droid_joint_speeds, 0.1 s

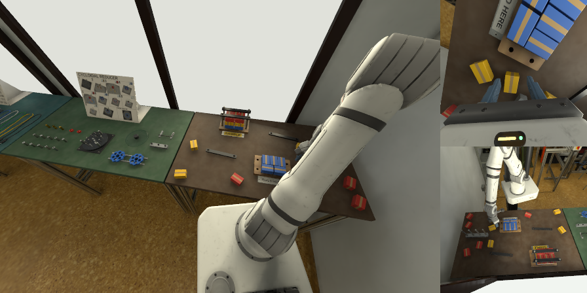R joints 46 29 125 -4 26 30, 350 -314 84, -1 -3 -100, 96 29 -2, 56. Torso joints 568. Base. Camera -2 143 742, 61 -5 -79, -9 -100 0

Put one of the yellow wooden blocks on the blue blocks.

[0.16, 0.20, -0.20, 0.15, 0.05, 0.21, 0.49, 0.000, 0.000, 0.000, 0.00]
